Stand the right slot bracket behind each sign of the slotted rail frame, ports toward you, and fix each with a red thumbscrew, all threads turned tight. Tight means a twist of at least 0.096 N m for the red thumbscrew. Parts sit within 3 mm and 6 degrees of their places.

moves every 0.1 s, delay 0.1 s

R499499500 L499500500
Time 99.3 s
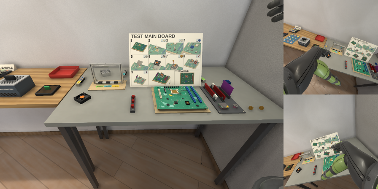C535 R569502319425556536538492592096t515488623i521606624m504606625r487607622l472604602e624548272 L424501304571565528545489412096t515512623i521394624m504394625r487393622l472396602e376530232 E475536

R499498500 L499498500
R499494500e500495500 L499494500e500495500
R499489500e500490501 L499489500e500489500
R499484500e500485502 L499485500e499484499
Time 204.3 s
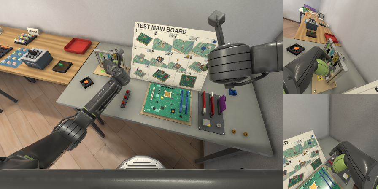C556 R562579330490582556597496523019t515523625i515570625m506544574r490540566l479539560e612521282 L466624392522548585597502474003t516467624i516442625m507455563r490457556l478458551e437614283 E500556

L500503500
L500503499
L500504499
L499504499
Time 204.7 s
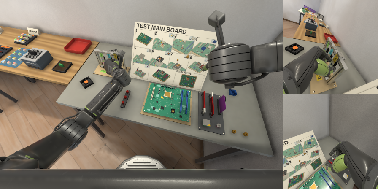C556 R562579330490582556597496523019t515523625i515570625m506544574r490540566l479539560e612521282 L466625393522547585596503474003t516467624i516442625m507455563r490457556l478458551e437614283 E500556

L499503499499500500500
L499502500498500500500
L499501500498500500500
L499502500498500500500
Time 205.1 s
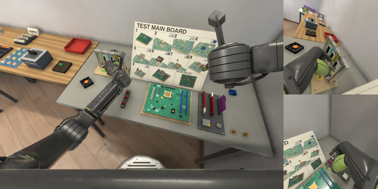C556 R562579330490582556597496523019t515523625i515570625m506544574r490540566l479539560e612521282 L466627393522548585596503474003t516467624i516442625m507455563r490457556l478458551e437614283 E500556

L500502500
L500502500
hold
hold
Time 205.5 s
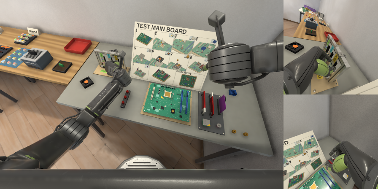C556 R562579330490582556597496523019t515523625i515570625m506544574r490540566l479539560e612521282 L466628394522550584596502474003t516467624i516442625m507455563r490457556l478458551e438614284 E500556

L499499499
hold
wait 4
Lt501492498i501509497
Lt500498499i500502499
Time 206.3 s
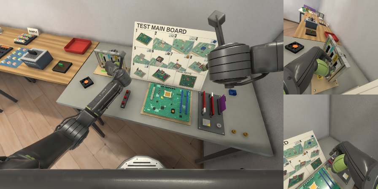C556 R562579330490582556597496523019t515523625i515570625m506544574r490540566l479539560e612521282 L466628393522550584596502474003t516467624i516442625m507455563r490457556l478458551e438614284 E500556

Lt500502500i500498500
Lt500503500i500496500
Lt500506500i500493500m500500501r500500501l500500501
Lt499506500i499493500m500502504r500502504l501502503
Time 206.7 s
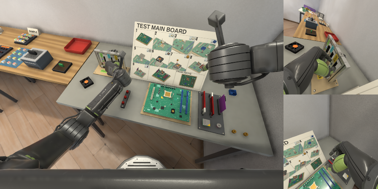C556 R562579330490582556597496523019t515523625i515570625m506544574r490540566l479539560e612521282 L466628393522550584596502474007t516469624i516440625m507455563r490457556l478458551e438614284 E500556

Lt499503500i499496500m500501507r500503505l501502505
Lr500502506l500501503
Lt499501501m500500504l500500502
Ll500500502
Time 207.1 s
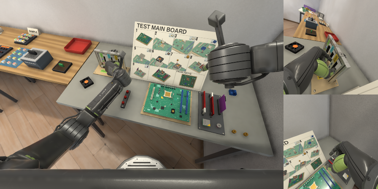C556 R562579330490582556597496523019t515523625i515570625m506544574r490540566l479539560e612521282 L466628393522550584596502474013t516472624i515433625m507457569r490460561l479460555e438614284 E500556

Lm500500502r500500502
Lm500500502r500500502l500500502
Lr500500502l500500502
L499498498m499500502r500500502
L499497496m499500502
L497494491t500502500
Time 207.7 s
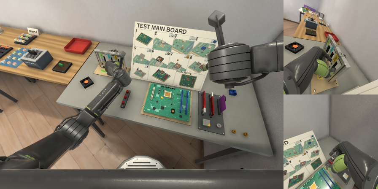C556 R562579330490582556597496523019t515523625i515570625m506544574r490540566l479539560e612521282 L466628393522550584596502473012t515472624i515433625m507457572r490460565l478460558e438614284 E500556

L495488481499500501500t500501500l501501501
L493483471498501502500t500502500i500498500m500499501
L494480462495504503500t500501500
L497481459492507505500e477504485
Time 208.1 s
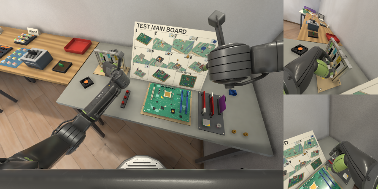C556 R562579330490583556597496523019t515523625i515570625m506544574r490540566l479539560e612521282 L464624386522552583596503473014t515474625i515433625m506457574r490460566l479461559e434616279 E500556

L502486464490509508500
L506493471488510509500
L509499478487510509500
L511502482487510509500
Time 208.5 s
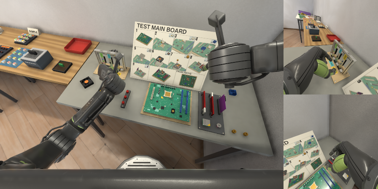C556 R562579330490582556597496523019t515523625i515570625m506544574r490540566l479539560e612522283 L465619371525565572591508461016t515475625i515431625m506456574r490460566l479461560e426617275 E500556

L511503485487510509500
L511505486487510509500
L512506487488510509500e499494510
L512507488488510509500
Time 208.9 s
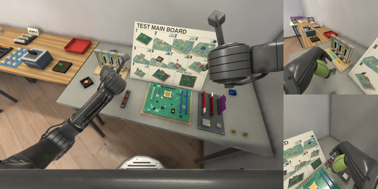C556 R562579330490583556597496523019t515523625i515570625m506544574r490540566l479539560e612522282 L470621363524581554583512446016t515475625i515431625m506456574r490460566l479461560e426616276 E500556

L512507490487510509500
L512507490487510508500
L512506490487510508500
L511505489487510509500
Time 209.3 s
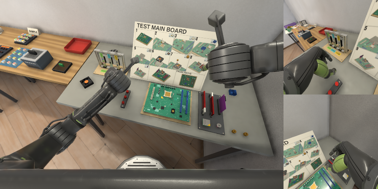C556 R562579330490582556597496523019t515523625i515570625m506544574r490540566l479539560e612521282 L475626357518593532571511430016t515475625i515431625m506456574r490460566l479461560e428613282 E500556

L510504490488510509500
L509503490488510508500
L509501491489509507500
L508501492490508507500
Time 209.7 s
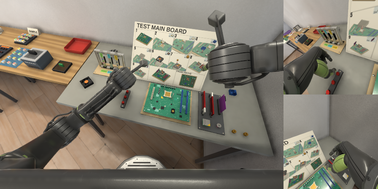C556 R562579330490582556597496523019t515523625i515570625m506544574r490540566l479539560e612521282 L479628353510598515560507420016t515475625i515431625m506456574r490460566l479461560e430611285 E500556

L506501493492507506500
L504500494494505504500
L502499495496503503500
L501499497497502502500
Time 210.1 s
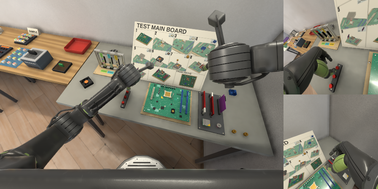C556 R562579330490582556597496523019t515523625i515570625m506544574r490540566l479539560e612521282 L481629349502600503551501414016t515475625i515431625m506456574r490460566l479461560e433609288 E500556

hold
L500499499
hold
hold
L499499499500501500500
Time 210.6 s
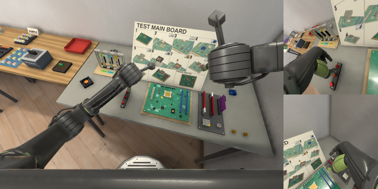C556 R562579330490582556597496523019t515523625i515570625m506544574r490540566l479539560e612521282 L482629349500600500550500413016t515475625i515431625m506456574r490460566l479461560e434609289 E500556

hold
L499499499500500500500
hold
hold
L499502499t501498500i500501500
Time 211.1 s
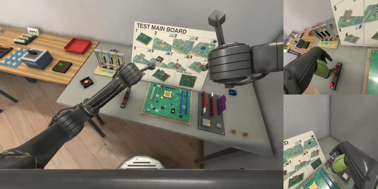C556 R562579330490582556597496523019t515523625i515570625m506544574r490540566l479539560e612521282 L482629349499600500549500413016t515475625i515431625m506456574r490460566l479461560e434609289 E500556

L499506499t501493499i501506499m500500499r500500499l500500499
L499512499t500498500i499503500m501500500r499500500l500499500e496502497
L498516499500500499500t500496499i500504499m500500499
L498518499t499502500i499499500m500500501r500500501l500500501
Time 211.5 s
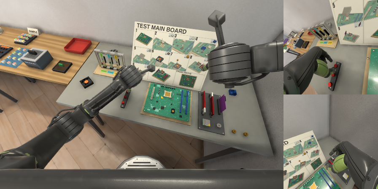C556 R562579330490582556597496523019t515523625i515570625m506544574r490540566l479539560e612521282 L482633349500600500549500413010t515471624i515435625m507456574r490460566l479461559e433609288 E500556

L499516498
L499510498
L499505499t500501500
hold
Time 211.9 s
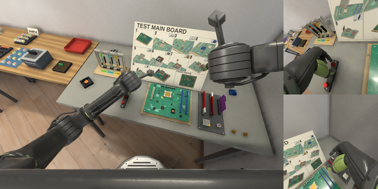C556 R562579330490582556597496523019t515523625i515570625m506544574r490540566l479539560e612521282 L482639348500600499549499413012t515472624i515434625m506456575r490460566l479461560e432611286 E500556

hold
Lt500496500i500504500
hold
Lt500496500i500504500
Lt500496500i500504500
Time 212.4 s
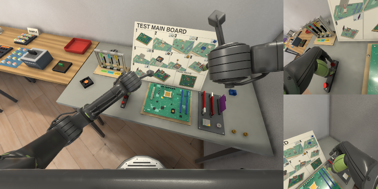C556 R562579330490582556597496523019t515523625i515570625m506544574r490540566l479539560e612521282 L482639348500600500549499413007t515469624i515437625m506456575r490460566l479461560e432611286 E500556

Li500504500
Lt500497500i500504500
Lt500501500
Lt501497499i501503499m500500499r500500499l500500499
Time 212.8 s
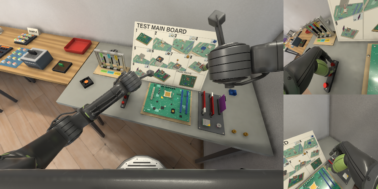C556 R562579330490582556597496523019t515523625i515570625m506544574r490540566l479539560e612521282 L482639348500600500549499413004t515467624i516441626m506456575r490460566l479461560e432611286 E500556

Lt501492497i501507497m500500497r500500497l500500497
Lt501488496i501510496l501500497
Lt501489497i501509497m500500497r500500497
Lm500500497r500500497l501499497
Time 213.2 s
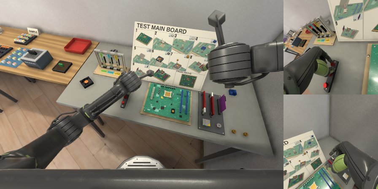C556 R562579330490582556597496523019t515523625i515570625m506544574r490540566l479539560e612521282 L482639348500600500549499413002t515465624i516442625m506456572r490460563l479461557e432611286 E500556

Lm500500497r500500497
Li502510497m500500497r500500497
Lt501491497m500500497r500500497l500500498
hold
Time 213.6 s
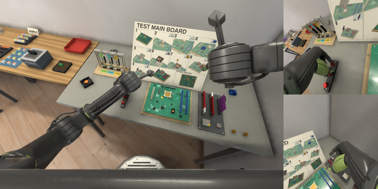C556 R562579330490582556597496523019t515523625i515570625m506544574r490540566l479539560e612521282 L482639348500600500549499413002t515465624i516441625m506456568r490460560l479460554e432611286 E500556

L499497499m500500497r500499497l500500498
L499493499
L499485500m500500497l500499498
L499476501500501500500
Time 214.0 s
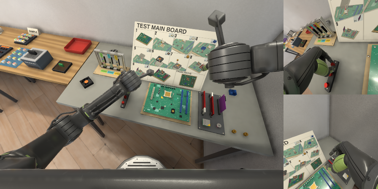C556 R562579330490582556597496523019t515523625i515570625m506544574r490540566l479539560e612521282 L482637348500600500549500413002t515465624i516442625m507456566r490459557l479460552e432611286 E500556

L494465507500503500500m500499498r499499499
L489457515500505500500e493480519
L483458523500507500500e489476521
L480462528500508500500m500500499r500498499l500499500
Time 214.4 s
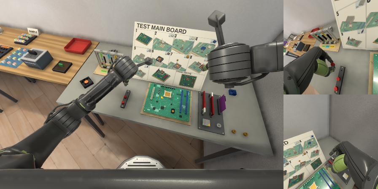C556 R562579330490582556597496523019t515523625i515570625m506544574r490540566l479539560e611522282 L479622353500600500544500410002t515465624i516442625m507455563r490459557l478459551e431606292 E500556

L476467531500509500500
L475469533501510500500
L474472534501510500500
L474473535500511500500
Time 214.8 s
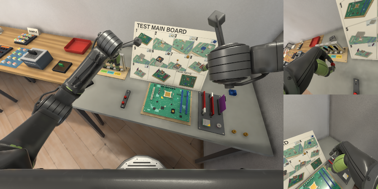C556 R562579330490583556597496523019t515523625i515570625m506544574r490540566l479539560e612521282 L468607369500600500530500405002t515465624i516442625m507455563r490457556l478458551e425594300 E500556

L473474535500511500500
L472475535501512499500
L472477535501514499500
L472479534501516500500
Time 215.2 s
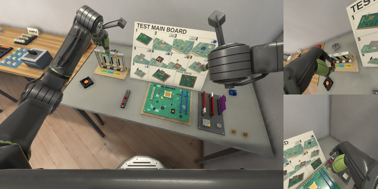C556 R562579330490582556597496523019t515523625i515570625m506544574r490540566l479539560e612521282 L458598383500600500514500401002t515465624i516442625m507455563r490457556l478458551e422586304 E500556

L473484532501517500500
L475491528501516500500
L480500522501515500500
L486508517501514500500
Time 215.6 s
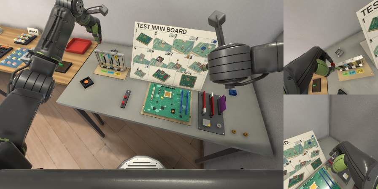C556 R562579330490582556597496523019t515523625i515570625m506544574r490540566l479539560e612521282 L447593398500600500488500401002t515465624i516442625m507455563r490457556l478458551e420574308 E500556

L492516510501512500500
L495519505501509500500
L497517501501505500500
L499511499501502500500
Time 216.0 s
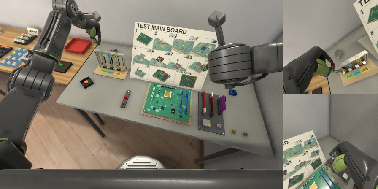C556 R562579329490583556597496523019t515523625i515570625m506544574r490540566l479539560e612521282 L444600401500600501474501403002t515465624i516442625m507455563r490457556l478458551e420575308 E500556

L500506498
L500503499
hold
hold
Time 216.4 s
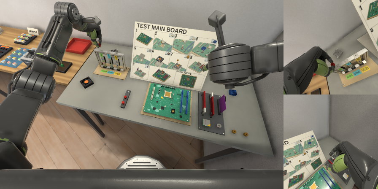C556 R562579330490582556597496523019t515523625i515570625m506544574r490540566l479539560e612521282 L444602402500600501474501403002t515465624i516442625m507455563r490457556l478458551e420576308 E500556

hold
hold
Lt502491497
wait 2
L500499498
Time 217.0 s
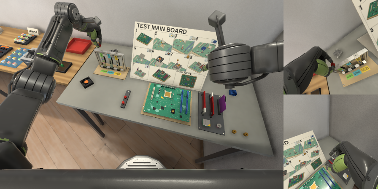C556 R562579330490582556597496523019t515523625i515570625m506544574r490540566l479539560e612521282 L444602402500600501474501403002t516465624i516442625m507455563r490457556l478458551e420576308 E500556

L500500498
L500502498
L500503498
L500504499500500501500
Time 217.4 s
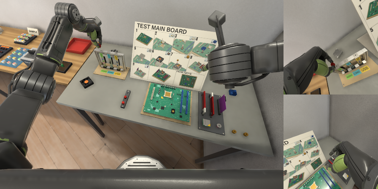C556 R562579330490582556597496523019t515523625i515570625m506544574r490540566l479539560e612521282 L445603401500600501474501403002t516465624i516442625m507455563r490457556l478458551e420576307 E500556

L500504499
L500504498
L500504498
L499504499
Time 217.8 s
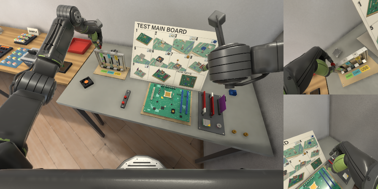C556 R562579330490583556597496523019t515523625i515570625m506544574r490540566l479539560e612521282 L445605401499600501474501403002t516465624i516442625m507455563r490457556l478458551e420578307 E500556

L500503499
L500502499
L500501499
L500502498
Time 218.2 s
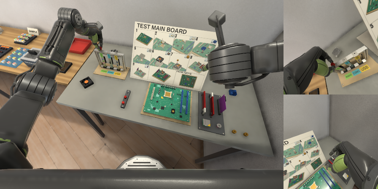C556 R562579330490582556597496523019t515523625i515570625m506544574r490540566l479539560e612521282 L445607401499600501474501403002t516465624i516442625m507455563r490457556l478458551e421578307 E500556

L500502498
L500502498
L500498498
hold
